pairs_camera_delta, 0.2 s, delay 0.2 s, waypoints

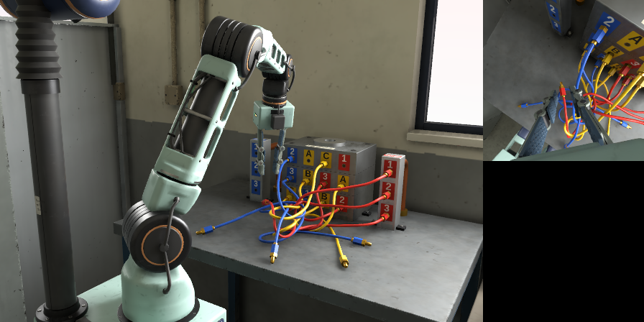R 76 14 1274, -5 91 42, 97 -6 24, 30. Base. Camera 474, 0 -97 -23

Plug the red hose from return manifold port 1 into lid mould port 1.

position x=-2 y=+9 z=-2 rotation rx=-2.1 ry=-2.8 rz=-1.3 | base forward=+0 left=+1 turn_left=+0.0
